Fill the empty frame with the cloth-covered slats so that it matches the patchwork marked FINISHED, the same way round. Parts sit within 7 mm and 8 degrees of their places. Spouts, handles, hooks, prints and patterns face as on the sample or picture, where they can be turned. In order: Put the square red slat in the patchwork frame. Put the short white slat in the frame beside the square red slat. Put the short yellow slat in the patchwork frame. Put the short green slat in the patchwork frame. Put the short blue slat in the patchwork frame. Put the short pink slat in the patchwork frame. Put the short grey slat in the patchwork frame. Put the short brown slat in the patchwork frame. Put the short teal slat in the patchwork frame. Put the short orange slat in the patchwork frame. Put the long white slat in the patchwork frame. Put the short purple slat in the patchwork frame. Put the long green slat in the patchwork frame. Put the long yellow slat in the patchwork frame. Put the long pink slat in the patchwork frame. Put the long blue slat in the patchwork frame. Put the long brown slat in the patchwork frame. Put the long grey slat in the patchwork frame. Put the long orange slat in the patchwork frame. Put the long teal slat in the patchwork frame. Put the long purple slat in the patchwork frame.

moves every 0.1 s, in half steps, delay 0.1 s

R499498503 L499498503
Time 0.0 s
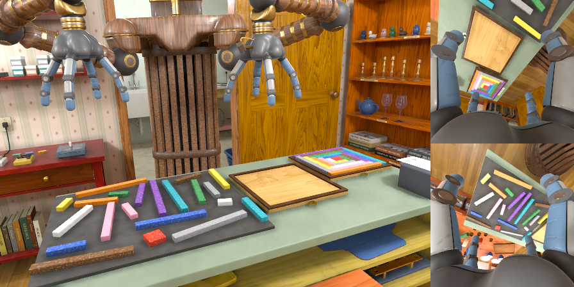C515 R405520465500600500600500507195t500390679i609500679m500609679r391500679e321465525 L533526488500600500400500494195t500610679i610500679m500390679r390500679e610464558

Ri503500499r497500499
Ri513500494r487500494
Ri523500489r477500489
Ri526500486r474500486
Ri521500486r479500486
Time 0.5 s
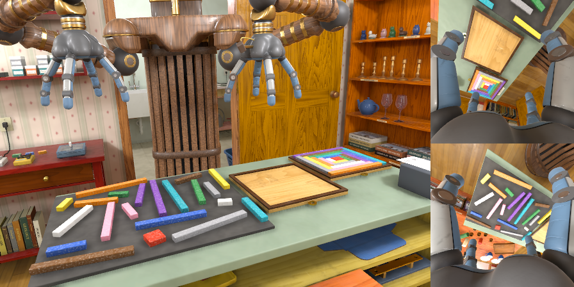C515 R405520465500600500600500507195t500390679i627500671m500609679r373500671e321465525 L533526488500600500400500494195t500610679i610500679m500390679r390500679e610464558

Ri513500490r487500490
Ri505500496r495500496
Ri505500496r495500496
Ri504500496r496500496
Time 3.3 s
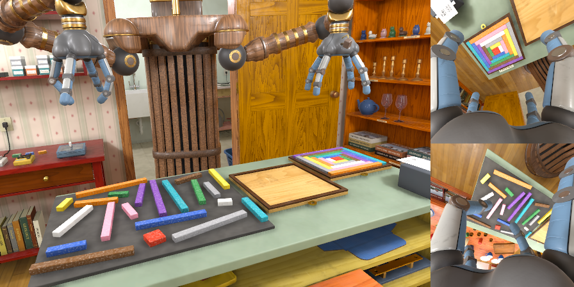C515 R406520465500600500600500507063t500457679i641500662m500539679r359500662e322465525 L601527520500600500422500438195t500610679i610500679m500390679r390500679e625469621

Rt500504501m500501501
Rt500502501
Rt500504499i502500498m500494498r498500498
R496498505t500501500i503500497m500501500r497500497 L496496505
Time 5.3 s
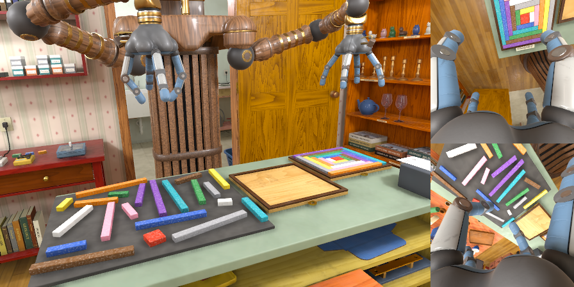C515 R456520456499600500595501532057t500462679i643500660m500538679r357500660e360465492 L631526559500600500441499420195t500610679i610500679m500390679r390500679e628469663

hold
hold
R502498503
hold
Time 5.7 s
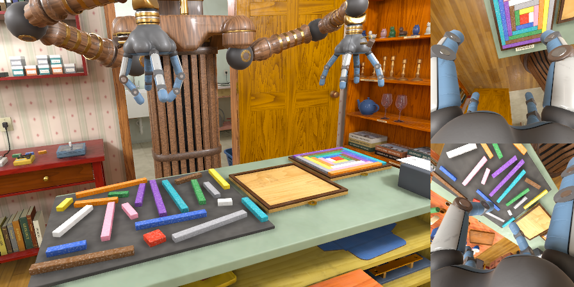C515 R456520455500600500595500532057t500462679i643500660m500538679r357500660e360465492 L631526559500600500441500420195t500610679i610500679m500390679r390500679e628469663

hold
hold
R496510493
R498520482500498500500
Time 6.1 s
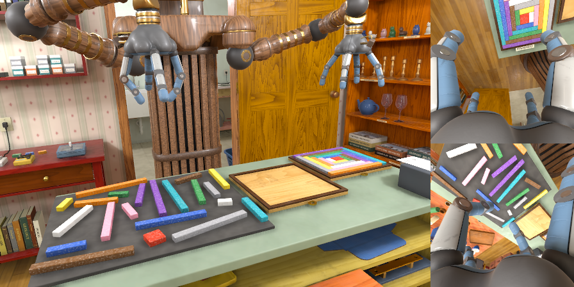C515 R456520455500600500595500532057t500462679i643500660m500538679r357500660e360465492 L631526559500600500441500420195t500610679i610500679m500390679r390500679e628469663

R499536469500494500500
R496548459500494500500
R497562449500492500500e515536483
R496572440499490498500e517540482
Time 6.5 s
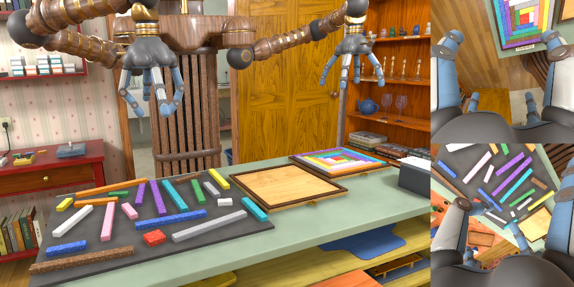C515 R456529447500600501593500536057t500462679i643500660m500538679r357500660e361471489 L631526559500600500441500420195t500610679i610500679m500390679r390500679e628469663

R497578435497490499500e520550479
R496580433497492499500e524552479
R496582430497492499500e527552479
R496582430497490499500e528552481
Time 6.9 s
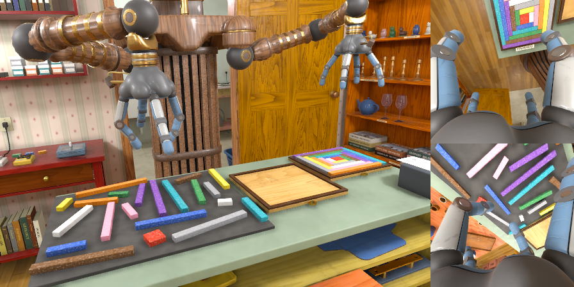C515 R456547433500600501591500542057t500462679i643500660m500538679r357500660e365480485 L631526559500600500441500420195t500610679i610500679m500390679r390500679e628469663

R497584435497490499500e529552483
R496582437497490499500e535548484
R497578442497490499500e533544485
R497572449497490499500e533544485
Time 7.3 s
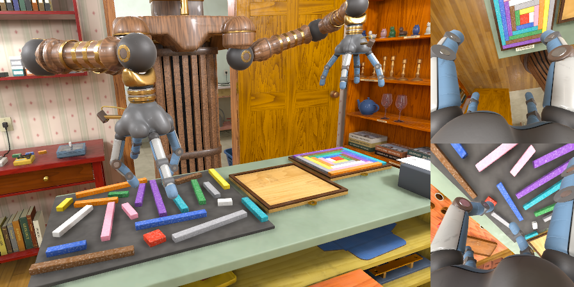C515 R456565418500600501587500550057t500462679i643500660m500538679r357500660e372491481 L631527559500600500441500420195t500610679i610500679m500390679r390500679e628470663

R497560456497492499500e529532490
R497556466497494499500
R498538475497494499500
R498530482497496499500
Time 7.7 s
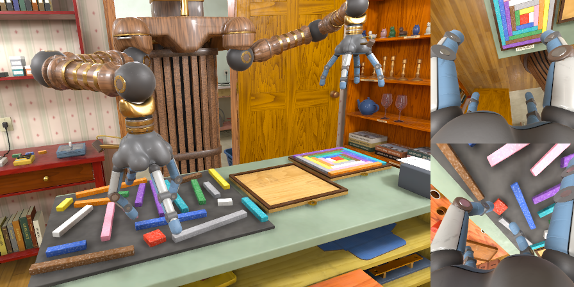C515 R456578409500600501584499555057t500462679i643500660m500538679r357500660e378499479 L631526559500600500441500420195t500610679i610500679m500390679r390500679e628470663

R498522489497498499500
R497512495
R499504498
hold
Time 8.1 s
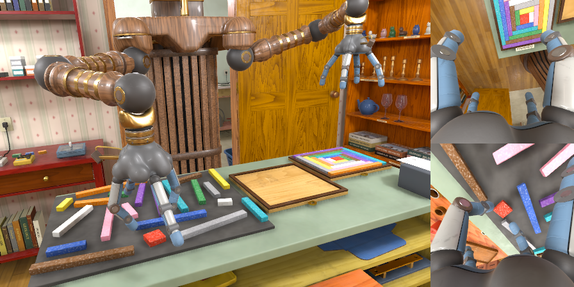C515 R456583407500600500583500556057t500462679i643500660m500538679r357500660e380502479 L631526559500600500441500420195t500610679i610500679m500390679r390500679e628470663

R498498501
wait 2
R501504504
R502510506500498500500
R502518506
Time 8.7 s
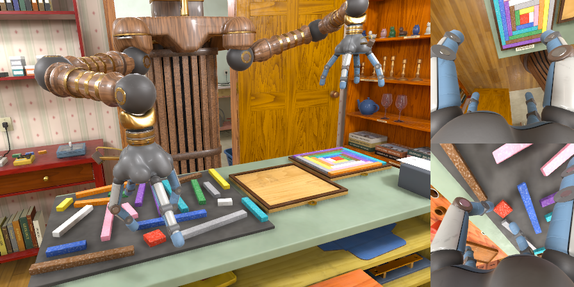C515 R456583407500600500583500556057t500462679i643500660m500538679r357500660e380503479 L631526559500600500441500420195t500610679i610500679m500390679r390500679e628470663

R501522504
R499524503
R498524501
R498520501
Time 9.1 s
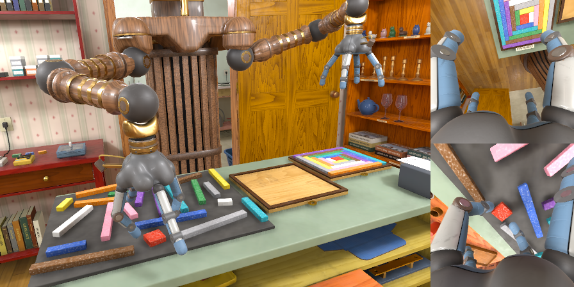C515 R457588407500600500582500557057t500462679i643500660m500538679r357500660e381506479 L631526559500600500441500420195t500610679i610500679m500390679r390500679e628470663

R497516502
R497510502
R497506502
R498502501
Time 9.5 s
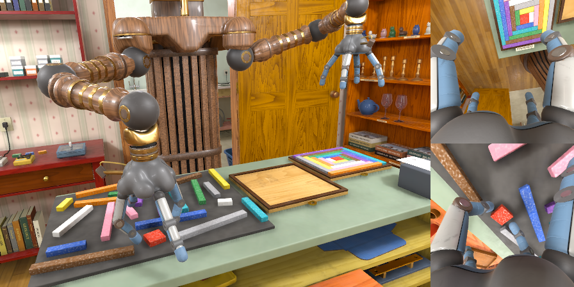C515 R457592407500600500582500557057t500462679i643500660m500538679r357500660e381508479 L631526559500600500441500420195t500610679i610500679m500390679r390500679e628470663

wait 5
R498498501
hold
hold
hold
hold
R498502501
hold
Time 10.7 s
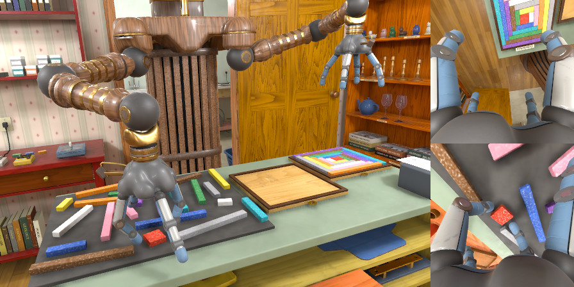C515 R457592407500600500582500557057t500462679i643500660m500538679r357500660e381508479 L631526559500600500441500420195t500610679i610500679m500390679r390500679e628470663

R498504501
R497504502
R497504502
R497502502
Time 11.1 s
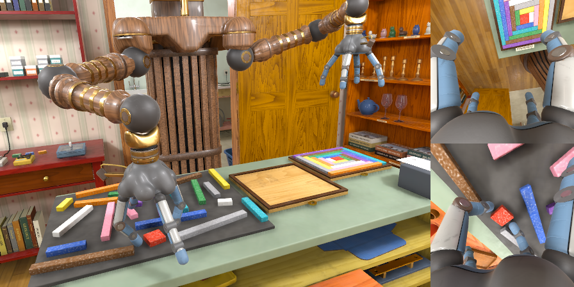C515 R457593407500600500582500557057t500462679i643500660m500538679r357500660e381509479 L631526559500600500441500420195t500610679i610500679m500390679r390500679e628470663

R498504501
R498504501
R498498501
hold
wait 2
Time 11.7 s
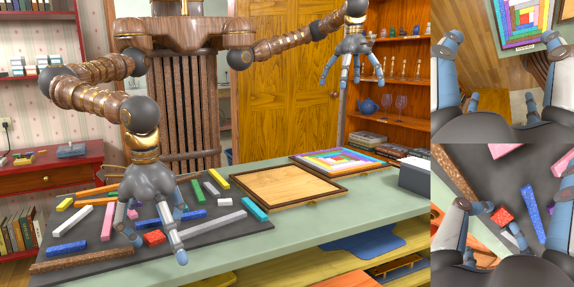C515 R457594407500600500582500557057t500462679i643500660m500538679r357500660e382509479 L631526559500600500441500420195t500610679i610500679m500390679r390500679e628470663

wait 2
Rt500501500i503500497r497500497
Rt500506500m500494500
Rt500512500m500489500
Rt500511500i503500497m500488500r497500497
Rt500503499i502500498m500496499r498500498
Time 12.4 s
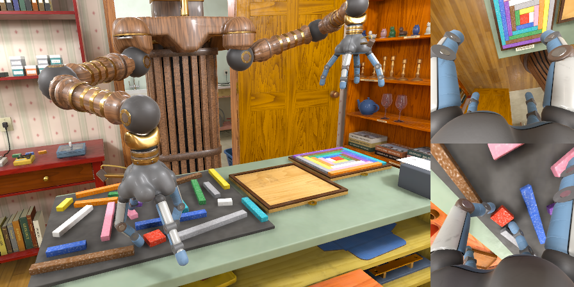C515 R457594407500600500582500557046t500468679i643500661m500533679r357500661e382509479 L631526559500600500441500420195t500610679i610500679m500390679r390500679e628470663

Rt500502498i500500499m500496498r500500499
Rt500504498i499500500m500495498r501500500
R499494503
R499486503i502500498r498500498
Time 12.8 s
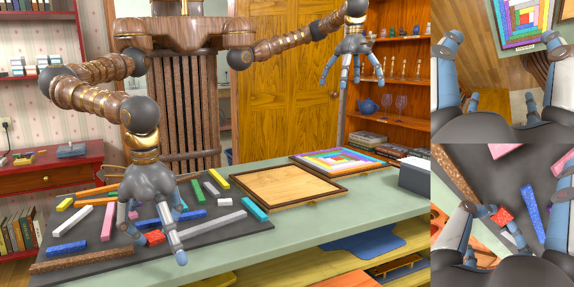C515 R457594407500600500582500557038t500472678i638500664m500529679r362500664e382509479 L631526559500600500441500420195t500610679i610500679m500390679r390500679e628470663

R497476502
R497470502t500503499i504500497r496500497
R503464505
R513462513
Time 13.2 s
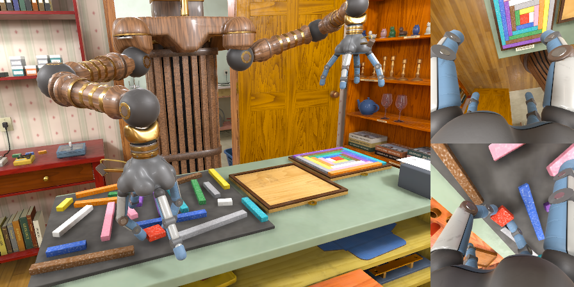C515 R457589407500600500582500557037t500472679i636500666m500529679r364500666e381507479 L631526559500600500441500420195t500610679i610500679m500390679r390500679e628470663

R528466524500502500500
R542476534e518488495
R555486545500504500500e526492492
R566492555500506500500e529492493
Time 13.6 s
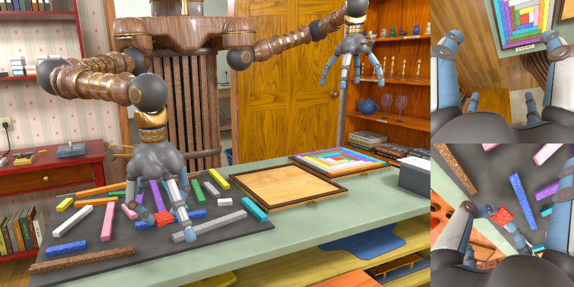C515 R463583412500600500583500556037t500472679i640500663m500529679r360500663e382504478 L631526559500600500441500420195t500610679i610500679m500390679r390500679e628470663

R575496561500506500500
R579496563500504500500
R579498563502504499500
R579500563502506499500e548500492
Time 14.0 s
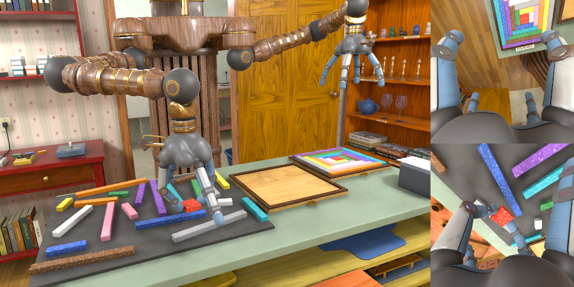C515 R480582425499600499585501552037t500472679i640500663m500529679r360500663e389503476 L631526559500600500441500420195t500610679i610500679m500390679r390500679e628470663

R579500563
R579498563500504500500
R580498565502506499500e563506494
R579498563501506497500e560502496
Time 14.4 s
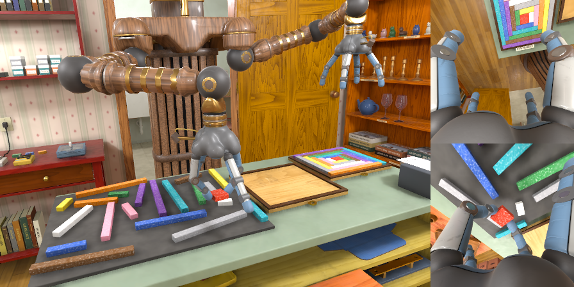C515 R497582438499600500587501549037t500472679i640500663m500529679r360500663e400504475 L631526559500600500441500420195t500610679i610500679m500390679r390500679e628470663

R579498563499504498500e565502497
R579500563500504500500e572508500
R579500563502504499500e573504501
R579498563501506497500
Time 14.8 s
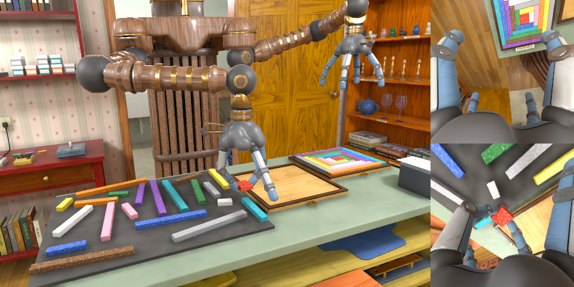C515 R515582452499600499589501545037t500472679i640500663m500529679r360500663e413504474 L631526559500600500441500420195t500610679i610500679m500390679r390500679e628470663

R576500562499506498500
R575500561500504500500
R568504555502504499500e573504511
R562506550501506497500
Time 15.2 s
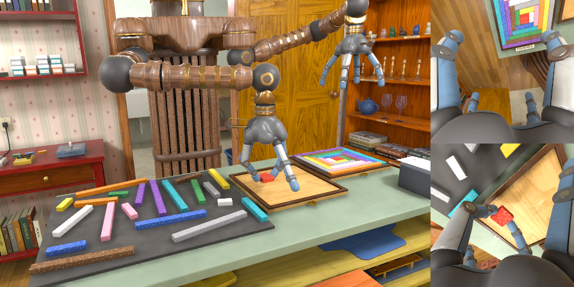C515 R533582465500600500591501542037t500472679i640500663m500529679r360500663e429505475 L631526559500600500441500420195t500610679i610500679m500390679r390500679e628470663

R551504543499506498500
R541504535499504498500
R531504528
R523504520500502500500
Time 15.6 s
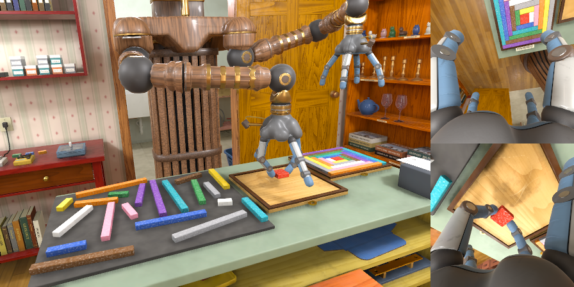C515 R545584475500600499593500538037t500472679i640500663m500529679r360500663e440506478 L631526559500600500441500420195t500610679i610500679m500390679r390500679e628470663

R514502514
R509500510
hold
hold
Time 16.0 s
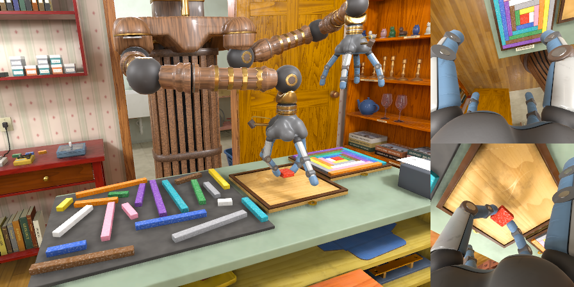C515 R549585478500600500593501537037t500472679i640500663m500529679r360500663e445507479 L631526559500600500441500420195t500610679i610500679m500390679r390500679e628470663

hold
hold
R498500504500502500500
R496502508t500503499m500494497
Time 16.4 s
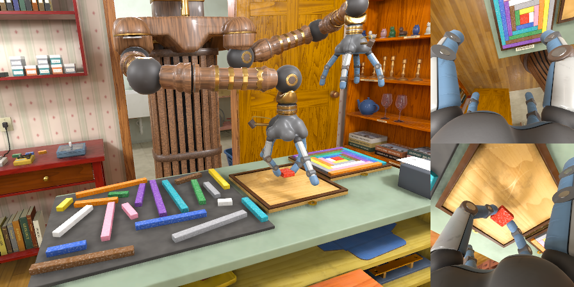C515 R549585478500600499593500537037t500472679i640500663m500529679r360500663e445507479 L631526559500600500441500420195t500610679i610500679m500390679r390500679e628470663

R493502512
R493500512e503496501
R494498509
R496500508
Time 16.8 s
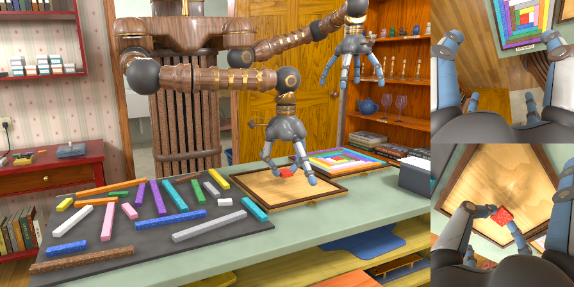C515 R549586480500600499593501536037t500472679i640500663m500528679r360500663e445507479 L631526559500600500441500420195t500610679i610500679m500390679r390500679e628470663

R494512506502500499500
R495524503m500496499
R496524501500502500500
R498520501
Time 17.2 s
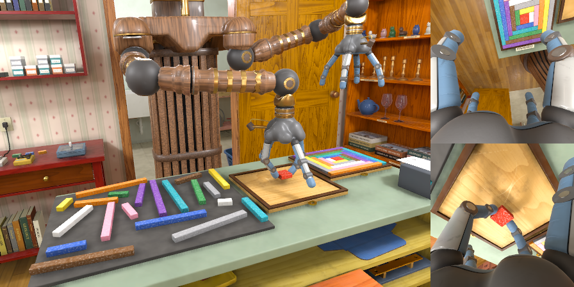C515 R548588481500600500593500536037t500472679i640500663m500528679r360500663e444508479 L631526559500600500441500420195t500610679i610500679m500390679r390500679e628470663

R499514503
R498508501
R498502501
R497500502
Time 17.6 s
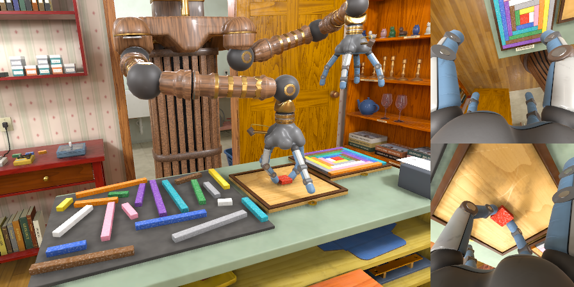C515 R549592481500600500594500535037t500472679i640500663m500529679r360500663e444511479 L631526559500600500441500420195t500610679i610500679m500390679r390500679e628470663

R497500502
hold
hold
hold
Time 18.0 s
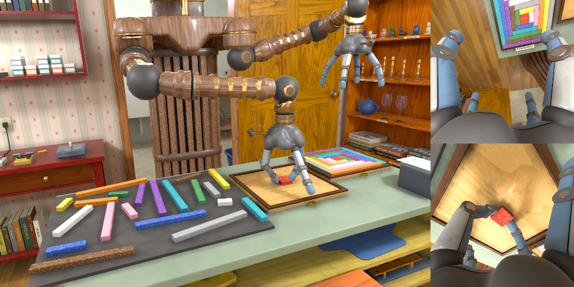C515 R548592481500600500594500535037t500472679i640500663m500529679r360500663e444511479 L631526559500600500441500420195t500610679i610500679m500390679r390500679e628470663

Rt500502499m500497499
R498500501t500499500m500499500
Rm500501500
Rt500498500m500502500
R496494501t500498500m500503500
R496486501t500497500m500503500
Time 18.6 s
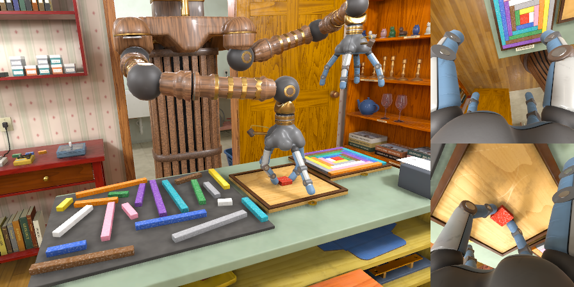C515 R549593481500600500594500535041t500470679i640500663m500531679r360500663e444511480 L631526559500600500441500420195t500610679i610500679m500390679r390500679e628470663

R498476501t500494500i503500498m500505500r497500498
R497470502i504500496r496500496e504480499
R488466496t500497499i505500495r495500495
R475464488500502500500
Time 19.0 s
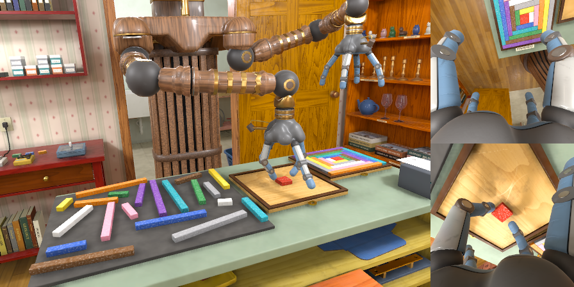C515 R548587481500600500594500535052t500464679i640500663m500535679r360500663e444508479 L631526559500600500441500420195t500610679i610500679m500390679r390500679e628470663

R459470479500506500500i505500496r495500496
R445480469500508500500i508500493m500500499r492500493
R433488461502510499500i505500496r495500496e441496487
R422494456502512499500i503500497r497500497e429496488
